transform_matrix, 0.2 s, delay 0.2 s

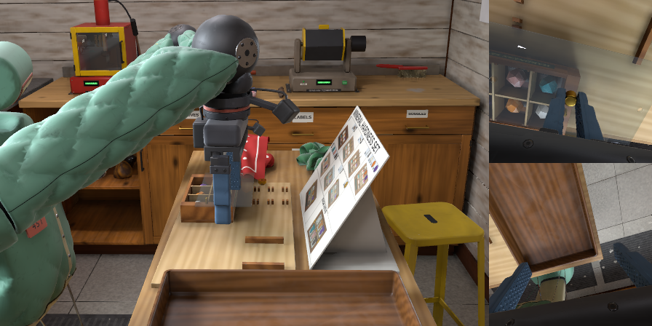R 631 -378 315, 0 0 -100, 0 -100 0, 110. L 550 176 116, 1 0 -100, 5 -100 1, 15. Camera 730 -1106 628, -10 94 -34, 100 10 -1
right matrix: 1.000 0.000 -0.002 0.631 0.000 -1.000 0.000 -0.378 -0.002 0.000 -1.000 0.315; gripper: 0.110
left matrix: 0.999 0.051 0.009 0.550 0.051 -0.999 -0.005 0.176 0.009 0.005 -1.000 0.116; gripper: 0.015

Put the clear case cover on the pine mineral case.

right matrix: 1.000 0.001 -0.002 0.631 0.001 -1.000 0.000 -0.377 -0.002 0.000 -1.000 0.315
left matrix: 0.999 0.051 0.001 0.503 0.051 -0.999 0.001 0.255 0.002 -0.001 -1.000 0.115; gripper: 0.000
